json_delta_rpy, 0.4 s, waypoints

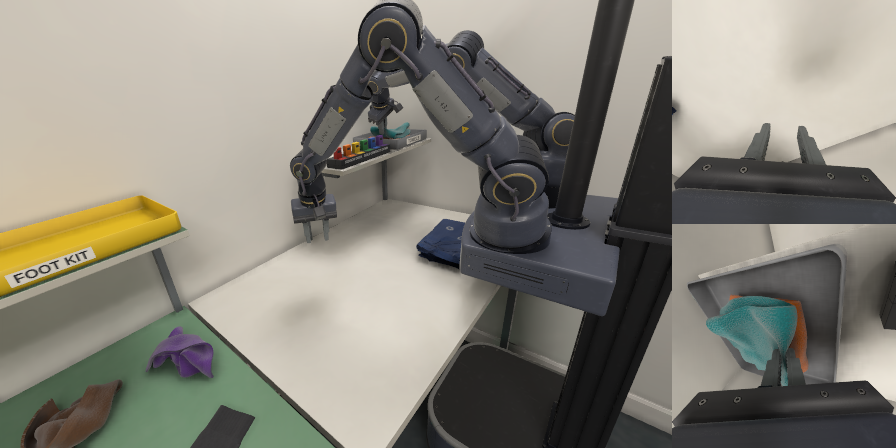R 653 -247 384, 27 -48 -83, 15 88 -46, 8. L 485 342 192, 20 -17 -97, 64 77 0, 38. Base. Camera -84 854 563, 63 -66 -41, -75 -66 -9

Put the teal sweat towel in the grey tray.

{"right": {"position": {"x": 0.4, "y": 4.1, "z": -5.6}, "rotation": {"roll": 2.0, "pitch": 0.3, "yaw": 0.5}, "grip": 0.04}, "left": {"position": {"x": 0.1, "y": -0.2, "z": 0.0}}, "base": {"forward": 0.1, "left": -0.1, "turn_left": 0.0}}
